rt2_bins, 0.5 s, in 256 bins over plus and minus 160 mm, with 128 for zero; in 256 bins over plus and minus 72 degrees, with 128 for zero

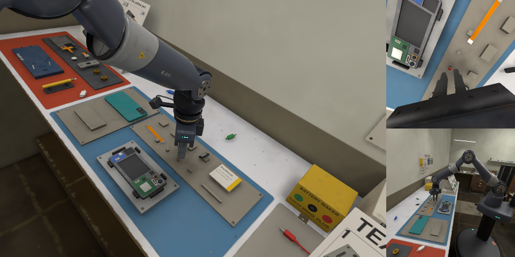R 359 -476 44, 0 0 -100, 98 -22 0, 18. Base. Camera -75 -350 522, 72 -24 -65, -20 -97 14

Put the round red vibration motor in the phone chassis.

0 128 128 116 128 128 128 213 128 128 128
